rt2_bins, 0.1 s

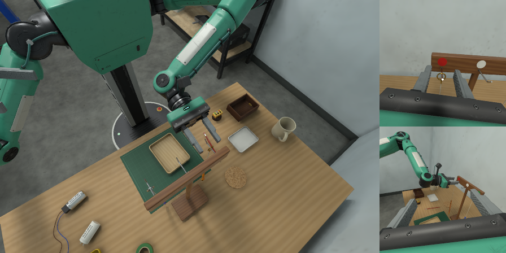R 394 -305 525, 54 83 -16, 83 -48 30, 110. L 689 -24 385, 99 -11 -12, -12 -99 -9, 45. Camera 795 -185 805, -36 32 -87, 63 78 3

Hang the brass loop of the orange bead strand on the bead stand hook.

0 128 128 128 128 128 128 0 124 128 132 128 128 128 151
